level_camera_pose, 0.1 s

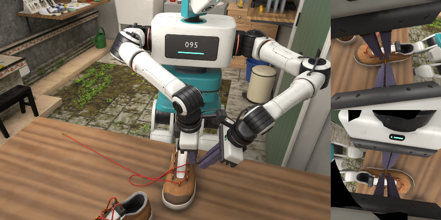R 94 579 612, 13 96 23, -13 25 -96, 9. L 132 603 613, -43 86 27, 12 -24 96, 4. Base. Camera 695, 1 54 84, 100 -1 0
R524645403513596523487525404009 L533651403457586527512476596004 B500500500

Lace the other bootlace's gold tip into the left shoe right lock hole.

R525647403514596523487525404010 L534650403457586527512476596000
